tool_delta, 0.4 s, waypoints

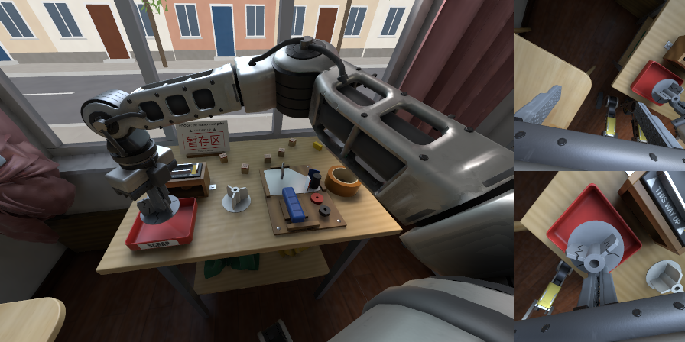R -218 312 259, 0 100 0, 37 0 93, 4. L -460 154 187, 0 100 0, 91 0 42, 110. Base. Head -25 40. Camera 426, 0 64 77, 100 0 0

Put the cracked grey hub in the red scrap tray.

R502500510500500500496 L500500500
